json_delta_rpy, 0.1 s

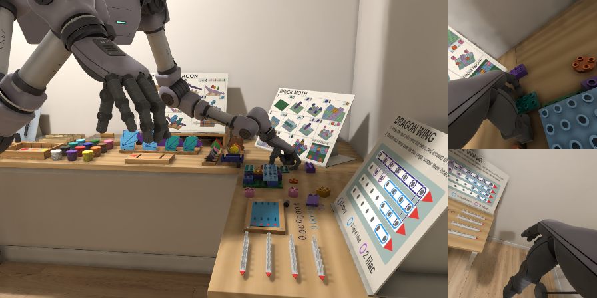R 451 -330 307, 0 0 -100, 100 0 0, 96, tips 15 -12 123, 26 105 124, 5 106 125, -16 106 122, -40 102 103. L 410 511 -3, 0 0 -100, -83 -55 0, 24, tips 16 -19 108, 23 -73 109, 5 -44 74, -11 -40 66, -27 -38 59. Base. Camera 839 -745 414, -46 85 -25, 88 48 -1

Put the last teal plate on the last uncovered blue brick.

{"left": {"grip": 0.18, "thumb": {"thumb_x": 0.0, "thumb_y": -2.0, "thumb_z": 0.0}, "index": {"index_x": 0.0, "index_y": 1.5, "index_z": 0.0}}}
